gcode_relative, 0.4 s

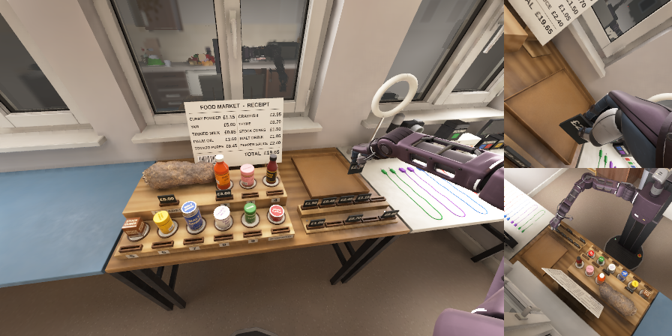R 567 -468 208, 6 -24 -97, 100 0 7, 0, tips 12 32 104, 20 44 106, 5 45 105, -8 34 48, -18 34 44. Base. Head -8 40. Camera 135 -15 611, 75 -10 -65, -13 -99 0

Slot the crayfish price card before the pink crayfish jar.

G91 G1 X18.6 Y90.1 Z12.1 A-1.9 B-0.1 C0.0 S0.2
M100 (ring) -0.4 0.9 -1.2
M100 (little) -0.3 1.0 -1.2
